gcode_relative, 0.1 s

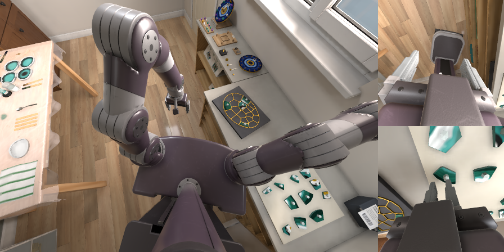R 269 -532 827, 0 1 -100, -89 -46 -1, 21. L 326 125 965, 0 0 -100, 0 -100 0, 94. Base. Camera -4 7 1588, 36 6 -93, 17 -99 0

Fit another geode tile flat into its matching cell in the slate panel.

T1 G91 G1 X-1.5 Y-1.2 Z-2.1 A-0.2 B0.2 C-0.2 S20.9
